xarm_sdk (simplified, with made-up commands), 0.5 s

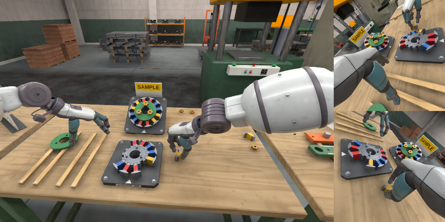R 686 -11 46, 0 0 -100, 69 72 0, 14, tips 21 34 153, 23 82 155, 9 54 93. L 721 370 77, 1 -1 -100, -64 76 -1, 119, tips 21 14 152, 30 -128 154, 5 -130 154. Base. Head 4 32. Camera 238 6 519, 85 6 -53, 7 -100 0
right.set_servo_cartesian([686.0, -11.3, 46.0, -180.0, -0.2, 136.4])
right.set_gripper_position(98)
right.move_thumb(21.3, 34.0, 153.4)
right.move_index(22.8, 82.3, 154.9)
right.move_middle(8.9, 53.8, 92.9)
left.set_servo_cartesian([720.9, 369.6, 76.9, -179.5, 0.0, -139.8])
left.set_gripper_position(850)
left.move_thumb(21.1, 13.7, 151.8)
left.move_index(29.6, -128.1, 154.1)
left.move_middle(5.5, -130.0, 154.3)
base.move(0.0, 0.0, 0.0)
head.move(3.9, 31.9)

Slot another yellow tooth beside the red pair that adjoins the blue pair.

right.set_servo_cartesian([686.4, -11.0, 30.3, -180.1, -0.1, 136.4])
right.move_thumb(21.3, 33.7, 153.1)
right.move_index(22.8, 82.1, 154.8)
right.move_middle(8.9, 53.6, 92.7)
left.set_servo_cartesian([720.8, 369.6, 77.1, -179.5, 0.0, -139.8])
left.move_thumb(21.1, 13.3, 152.1)
left.move_index(29.7, -130.1, 153.4)
left.move_middle(5.4, -130.2, 154.3)
base.move(0.0, 0.1, 0.0)
